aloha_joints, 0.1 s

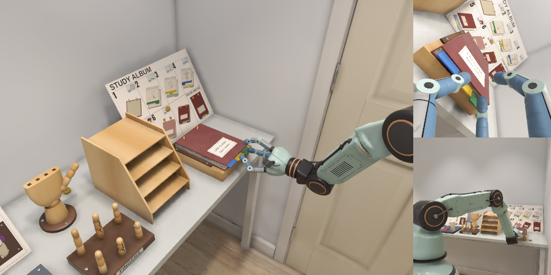R joints 20 69 76 -32 -62 77, 747 -165 841, 99 14 -9, 17 -86 49, 40, tips 0 -28 146, 24 14 147, -25 14 146. Torso joints 264. Base. Camera 257 502 1482, 58 -57 -59, -69 -72 1
[0.345, 1.207, 1.323, -0.555, -1.091, 1.344, 0.28, 0.000, -0.028, 0.146, 0.024, 0.014, 0.147, -0.025, 0.014, 0.146, 0.264, 0.000, 0.000, 0.000]

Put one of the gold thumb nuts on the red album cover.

[0.365, 1.091, 1.440, -0.504, -0.933, 1.376, 0.28, 0.000, -0.028, 0.146, 0.025, 0.015, 0.147, -0.024, 0.014, 0.147, 0.264, 0.000, 0.000, 0.000]
